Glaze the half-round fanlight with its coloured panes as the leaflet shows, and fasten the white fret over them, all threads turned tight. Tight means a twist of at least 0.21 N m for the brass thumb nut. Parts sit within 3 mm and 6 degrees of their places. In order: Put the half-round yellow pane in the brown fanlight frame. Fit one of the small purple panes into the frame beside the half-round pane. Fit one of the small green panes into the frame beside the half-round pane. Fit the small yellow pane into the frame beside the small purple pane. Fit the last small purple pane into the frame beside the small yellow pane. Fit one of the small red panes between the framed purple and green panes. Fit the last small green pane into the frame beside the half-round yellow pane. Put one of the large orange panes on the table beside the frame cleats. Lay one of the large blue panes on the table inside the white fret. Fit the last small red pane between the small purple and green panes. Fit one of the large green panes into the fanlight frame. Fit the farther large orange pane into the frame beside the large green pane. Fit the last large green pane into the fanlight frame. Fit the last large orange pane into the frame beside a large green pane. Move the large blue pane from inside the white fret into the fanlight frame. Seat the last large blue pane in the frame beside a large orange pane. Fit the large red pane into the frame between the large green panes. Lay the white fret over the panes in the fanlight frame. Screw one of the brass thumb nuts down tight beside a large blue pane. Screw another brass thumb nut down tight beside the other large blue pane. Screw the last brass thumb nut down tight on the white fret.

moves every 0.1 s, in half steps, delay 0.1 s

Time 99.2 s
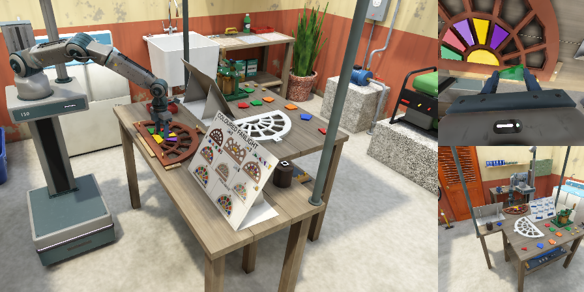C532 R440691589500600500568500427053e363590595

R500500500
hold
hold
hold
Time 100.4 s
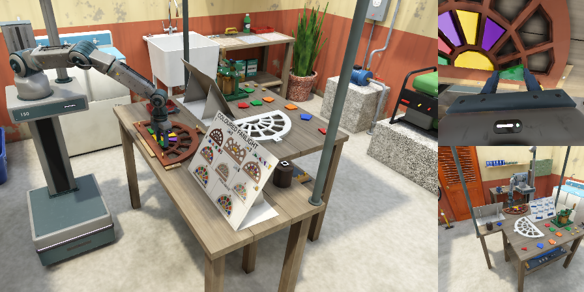C532 R440702587500600500568500426053e364598594

R500500500
hold
R500502500
R501506502
R503510503
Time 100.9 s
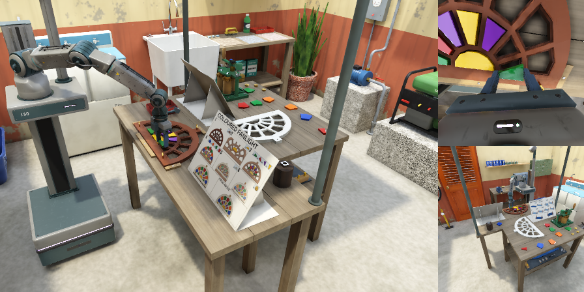C532 R440702587500600500568500426053e365598594

R504510505
R503510503
R501510502
R501512502
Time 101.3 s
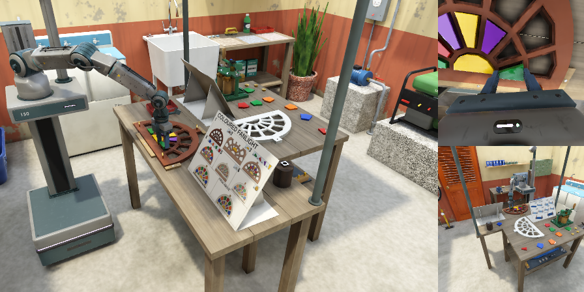C532 R441705588500600500568500426053e365600594

R501512502
R500512500
R499510498
R499508498
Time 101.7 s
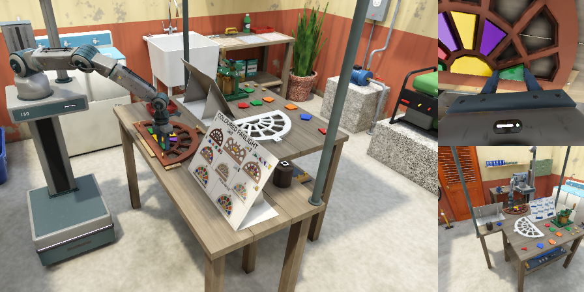C532 R441707588500600500568500426053e366602595

R500506500498500501510
R500504500498500501506
hold
hold
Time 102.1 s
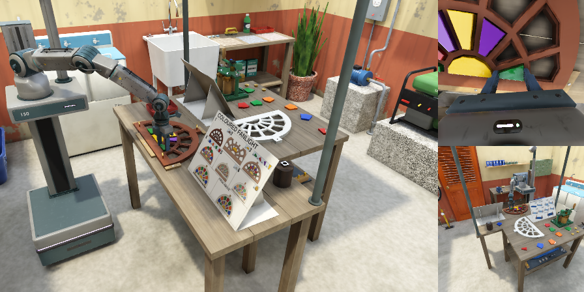C532 R441708588500600500568500426053e366603595

hold
hold
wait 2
R498480499
R494458494500502500500
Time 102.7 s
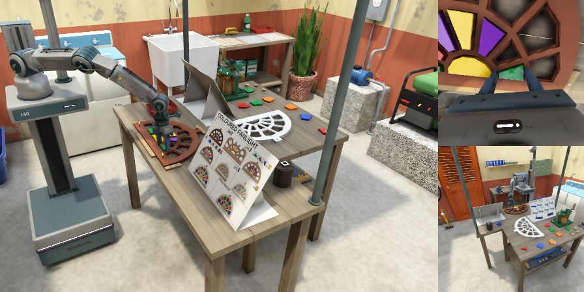C532 R441708588499600500568500426059e366602595

R484436474499508498500
R469434453499518498530
R455446428500526500500
R444466413502532499500
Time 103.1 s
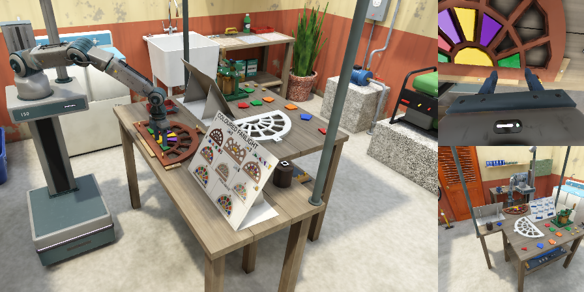C532 R437696582500600499561499421087e360590590

R440484406502536499500
R440492406500538500500
R440496408501540502500
R443496409500542500500
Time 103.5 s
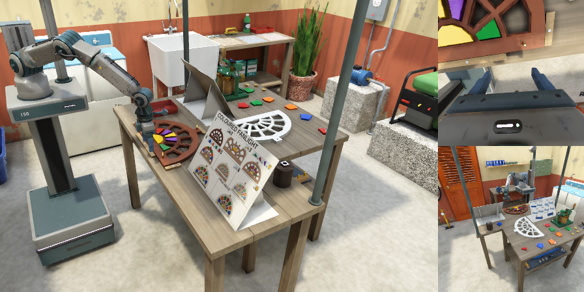C532 R426693565501600500542500409089e354585583

R443496409500544500500
R441496409500544500500
R443498411500542500500
R443498409500542500500
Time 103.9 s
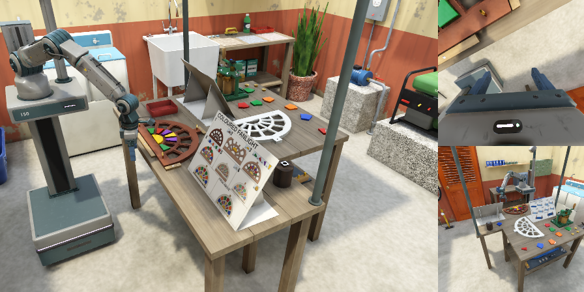C532 R413692545500600500509500400089e346582574

R443496409500542500500
R440496408500542500500
R440496408500538500500
R440496408500536500500
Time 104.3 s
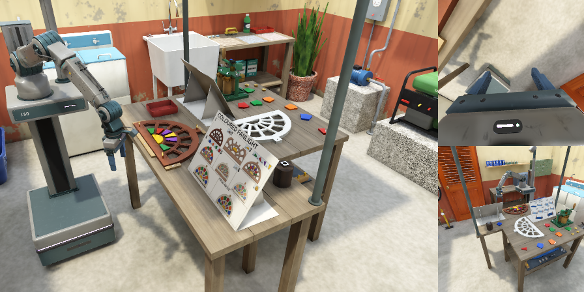C532 R401692526500600500480500402089e340583566

R444498413500532500500
R448498420500526500500
R453498429500520500500
R461498441500516500500
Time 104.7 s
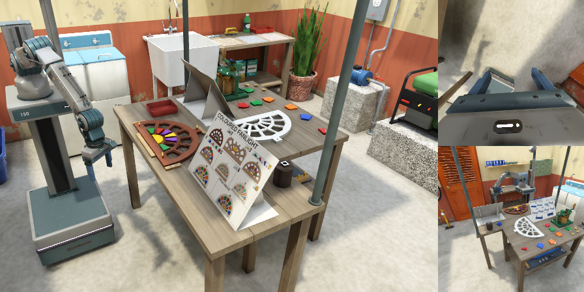C532 R390691509500600500460500408089e334587560

R477500465
hold
hold
hold
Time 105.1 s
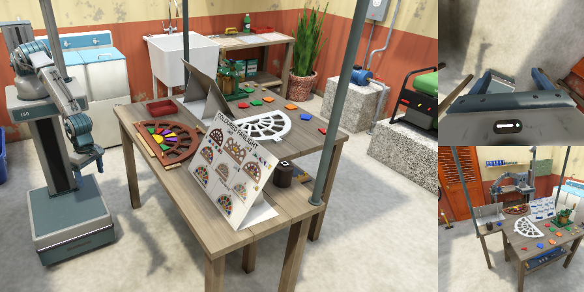C532 R386691502500600500455500411089e333589558

hold
hold
B501500500
B504500500
B509500500
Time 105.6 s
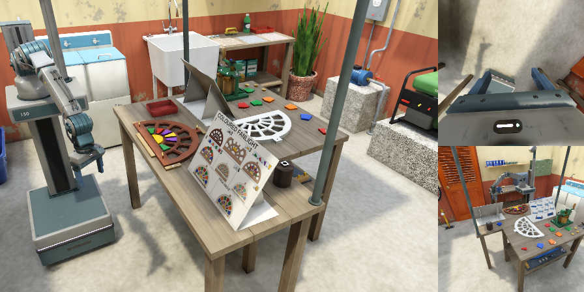C532 R386691503500600500455500411089e333589558

B515500500
B520500499
B525500499
B530500498
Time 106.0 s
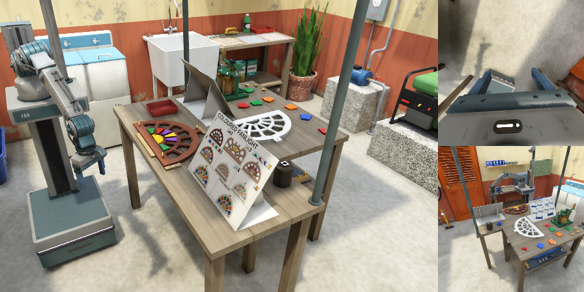C532 R390691497500600500455500410089e337589551

B535500498
B539500498
B543500499
B548500499
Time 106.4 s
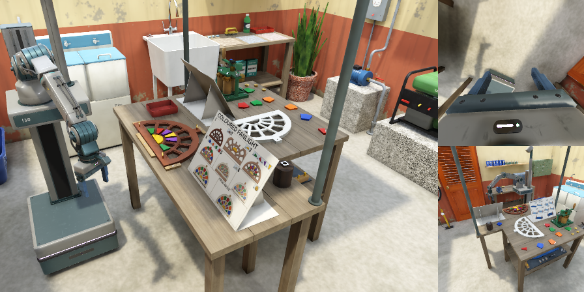C532 R396691487500600500455500411089e343589542

B552500500
B556500500
B559500500
B563500500
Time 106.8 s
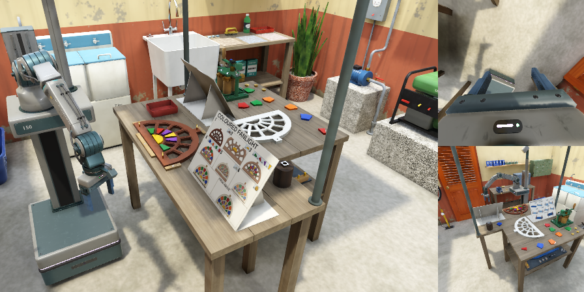C532 R408691466500600500455500411089e356589519

B566500500
B569500500
B572500500
B574500501
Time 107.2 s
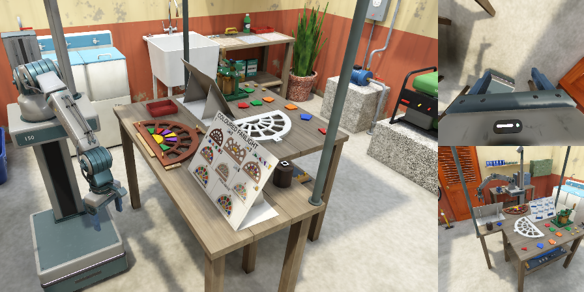C532 R422691443500600500455500411089e370589495

B576500501
B577500501
B578500500
B579500500
